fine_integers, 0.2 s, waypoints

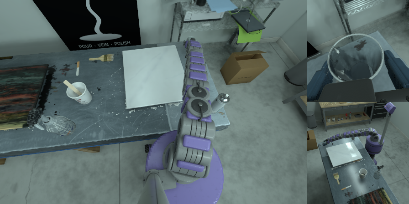R 911 -310 57, 80 -27 -53, -32 -95 0, 94. Base. Camera 38 129 806, 44 -6 -90, -14 -99 0
91122,-30965,5661,25811,-4261,14297,9400,0,0,0

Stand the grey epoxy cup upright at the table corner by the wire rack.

90000,-30593,6495,26126,-4331,13850,9400,4,-3,3
